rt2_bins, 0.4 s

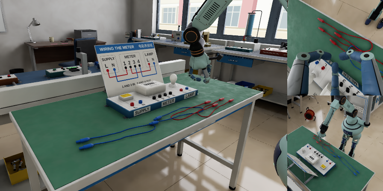R 439 -193 142, -10 -42 -90, 15 89 -43, 22, tips 0 -19 133, 17 10 132, -17 10 132. Base. Camera 27 742 423, 61 -71 -35, -76 -65 2

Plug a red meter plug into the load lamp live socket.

0 132 102 73 103 129 119 215 128 128 128 128 128 128 128 128 128 128 128 128
